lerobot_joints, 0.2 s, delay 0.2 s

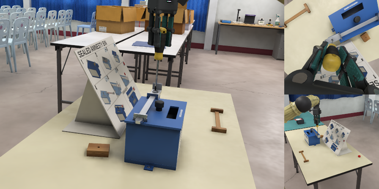R joints 122 26 68 98 -62 -81 -72, 723 -9 305, 0 0 -100, 70 72 0, 31. Torso joints 561. Camera 601 936 425, 16 -94 -30, -98 -19 7
{"j1.pos": 122.5, "j2.pos": 26.3, "j3.pos": 68.2, "j4.pos": 98.2, "j5.pos": -62.3, "j6.pos": -80.9, "j7.pos": -71.9, "grip.pos": 27, "t1.pos": 561.3}

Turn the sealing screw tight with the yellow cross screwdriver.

{"j1.pos": 117.6, "j2.pos": 27.8, "j3.pos": 74.8, "j4.pos": 98.3, "j5.pos": -66.9, "j6.pos": -85.0, "j7.pos": -117.6, "grip.pos": 20, "t1.pos": 561.2}
